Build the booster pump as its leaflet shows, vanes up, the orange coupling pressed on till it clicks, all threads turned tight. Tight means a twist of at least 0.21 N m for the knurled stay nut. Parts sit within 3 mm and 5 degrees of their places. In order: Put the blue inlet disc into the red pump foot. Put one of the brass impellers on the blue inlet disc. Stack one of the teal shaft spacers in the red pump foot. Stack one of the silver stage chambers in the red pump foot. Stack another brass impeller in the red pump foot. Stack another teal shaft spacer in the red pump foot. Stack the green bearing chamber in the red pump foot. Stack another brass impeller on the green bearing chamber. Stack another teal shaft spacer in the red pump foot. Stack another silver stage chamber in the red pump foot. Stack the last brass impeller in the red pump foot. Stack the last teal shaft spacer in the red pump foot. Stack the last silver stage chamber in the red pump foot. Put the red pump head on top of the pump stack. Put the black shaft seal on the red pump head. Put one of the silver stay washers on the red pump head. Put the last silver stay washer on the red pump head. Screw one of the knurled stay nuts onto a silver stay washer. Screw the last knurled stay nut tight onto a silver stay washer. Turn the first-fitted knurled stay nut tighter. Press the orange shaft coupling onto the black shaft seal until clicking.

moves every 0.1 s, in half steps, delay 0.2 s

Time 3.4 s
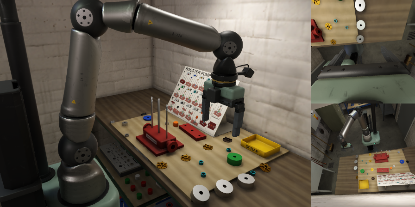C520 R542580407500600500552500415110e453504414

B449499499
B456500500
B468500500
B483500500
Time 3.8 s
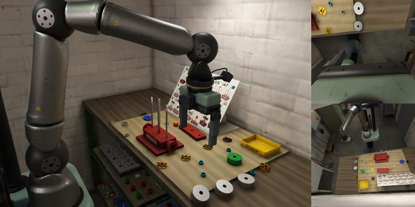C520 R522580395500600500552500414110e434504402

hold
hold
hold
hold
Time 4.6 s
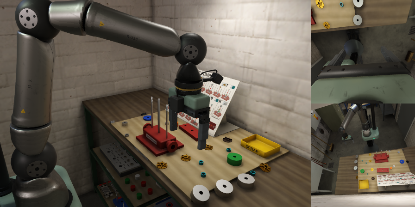C520 R519580394501600501552500414110e430504400

R486500586510500486466
R485498601511500484500
R484498605511500482500
R484500605511498482500
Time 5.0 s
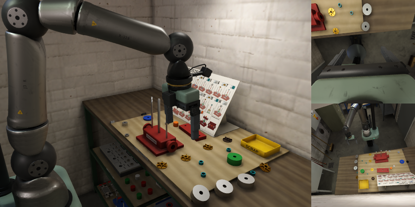C520 R516580411510599507552500414077e422502397

R484498607511498484500
R484498607511500484500
R484498605511500482500
R484498605513500481500
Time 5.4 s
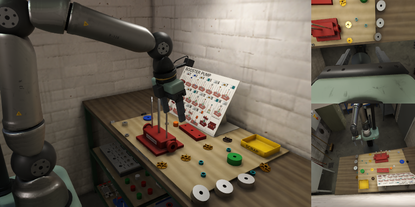C520 R513580435524596514552500415076e417502395

R484500607513500483500
R484500607511498484500
R482500605509498484500
R482502605510500486500
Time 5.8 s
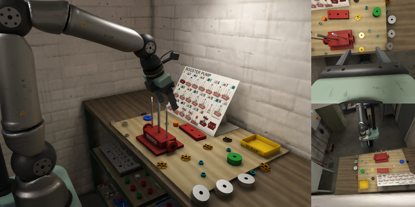C520 R509580459536590522552500415076e416502397

R481504603508500488500
R481508603506500491500
R481510603506500491500
R481512603505500493500
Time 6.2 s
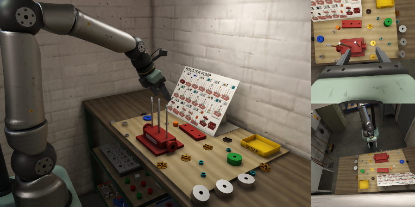C520 R505581483545585527552500415076e420503404

R481514603505498495500
R481518603
R481520601502500498500
R479520602
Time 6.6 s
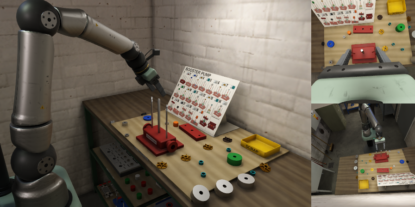C520 R501584506548583530553500415076e426505417

R479520600
R481522600
R481524601
R481522601
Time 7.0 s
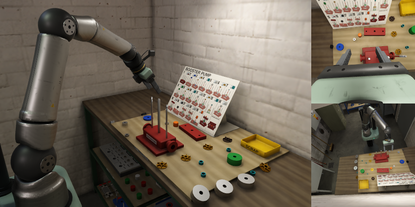C520 R497589529548582530552500415076e431512434

R481522600
R479522600
R479522600
R482522597
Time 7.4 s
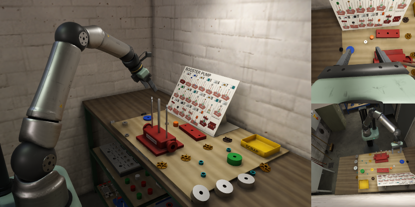C520 R492594551548582530552500415076e433523452

R483520589
R488514565
R492508540
R497502517
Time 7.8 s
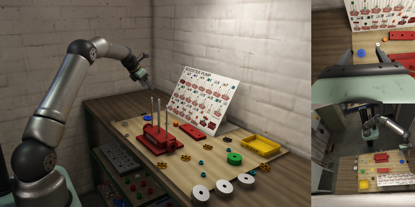C520 R489598570548582529552500415076e434537467

R499500504
hold
R500500500
hold
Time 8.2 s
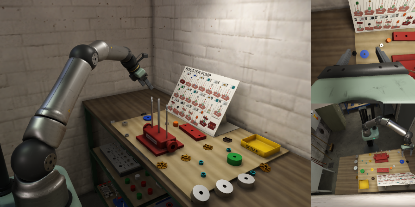C520 R488598572549582530553500415076e434539469

R500508500e494506501
R500520500e494518501
R500532500e498532500
R500544500e500540500
R500550500e500542500
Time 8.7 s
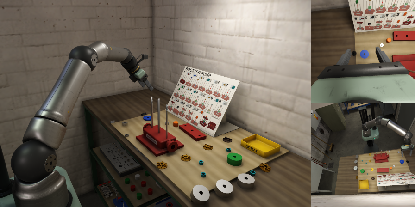C520 R488602572549582530553500415076e434543469

R500546500e500540500
R500540500e500538500
R500536500e500538500
R500536500e500538500
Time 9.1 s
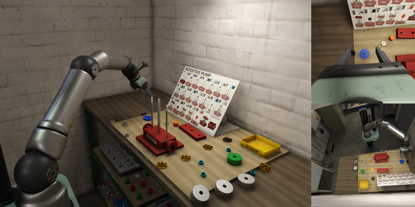C520 R488612572549582530553500415076e434552469

R500536500e500538500
R500538500e500538500
R500540500e500538500
R500536500e500538500
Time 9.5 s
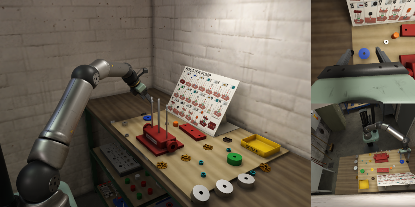C520 R488620572549582530553500415076e434561469

R500536500e500538500
R500536500e500538500
R500530500e500536498
R500516500e500528498
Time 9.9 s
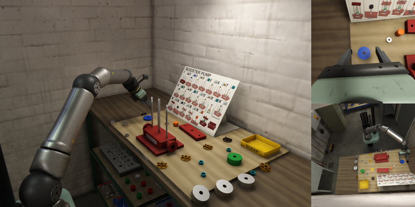C520 R488629572549582530553500415076e434570469

Re500512498
hold
R500502500
hold
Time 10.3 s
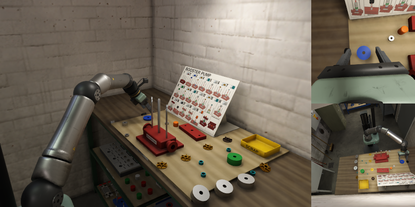C520 R488632572549582530553500415076e434573469

hold
hold
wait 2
R500514500
R500528500
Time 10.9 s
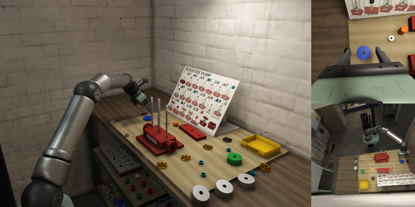C520 R488632572549582530553500415076e434573469

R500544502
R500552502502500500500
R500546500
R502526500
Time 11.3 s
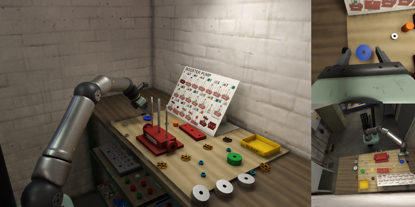C520 R488641573549582530553500415076e433575470

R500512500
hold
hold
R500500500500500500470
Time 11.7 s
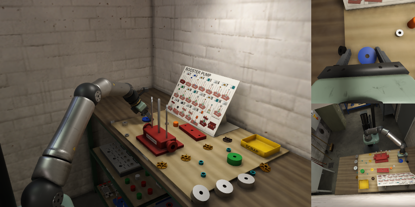C520 R488645573549582531553501415076e433575471

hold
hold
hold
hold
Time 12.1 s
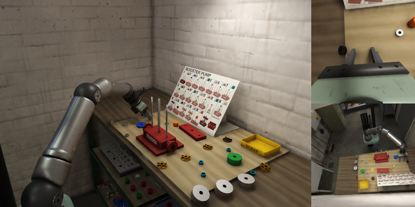C520 R488645573549582531553501415046e433575471

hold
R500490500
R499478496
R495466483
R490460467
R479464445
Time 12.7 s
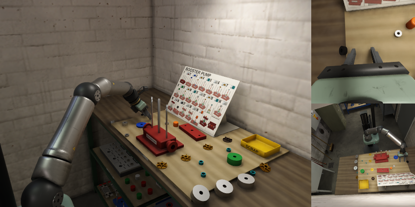C520 R488641572549582531553501415046e433572469

R474476428500500500530
R473480426
R477484435
R483490454
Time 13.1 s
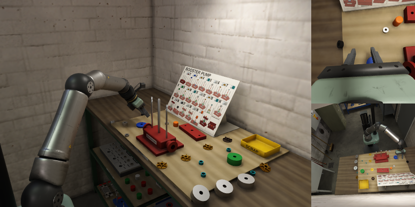C520 R483634559549581531553501415070e427559456

R488494472
R495498487
hold
hold
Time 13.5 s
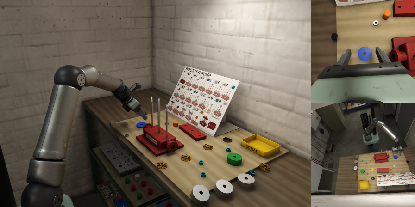C520 R480632550549582531553501415076e425554450

hold
hold
hold
R500514500
R500528500
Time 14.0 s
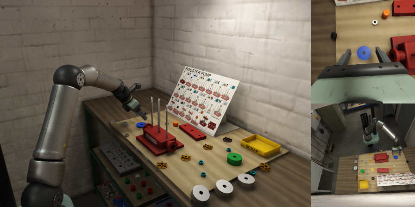C520 R480632550549582531553501415076e425554450

R500542500498500500500
R500550500
R500544500
R500528500
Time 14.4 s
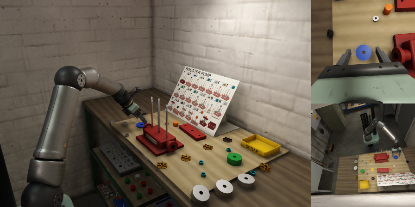C520 R480641550549582530553500415076e425556454

R500512500
hold
hold
R500500500500500500470
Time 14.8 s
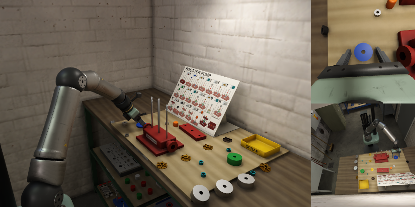C520 R480645550549582530553500415076e425557455

hold
hold
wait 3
R500486500
R500468498
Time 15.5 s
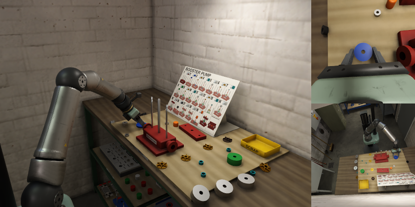C520 R480645550549582530553500415056e425557455

R501442496
R504420491
R509406484
R512400477
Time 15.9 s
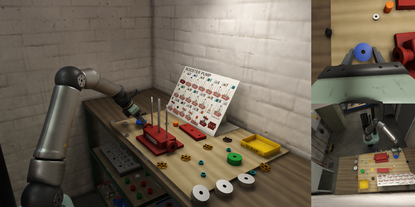C520 R480635549549582530553500415056e425553450

R513398475
R515400471
R518404466
R522408457
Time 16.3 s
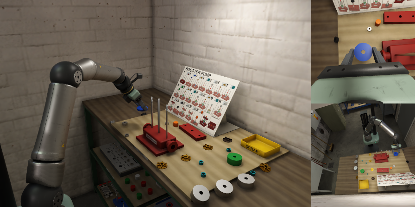C520 R483613544549582530553500415056e426548441

R527416448
R531424439
R535438428
R539450419
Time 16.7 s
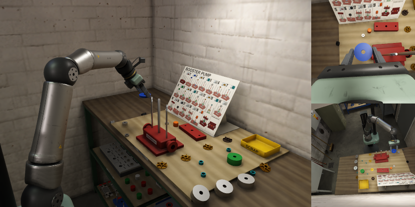C520 R488593533549582530553500415056e426543430

R544464412
R546478412
R540494421
R533508437
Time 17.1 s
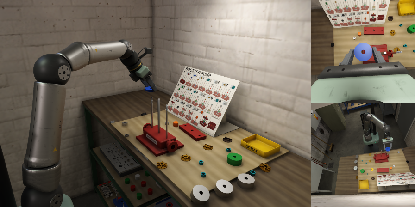C520 R497583515549582530553500415056e424539417

R519522462
R507528484
R503518495
R502508500
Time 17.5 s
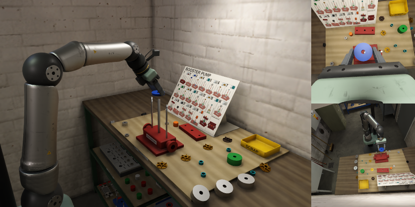C520 R503586503548582530553500415056e422537411

hold
hold
hold
hold
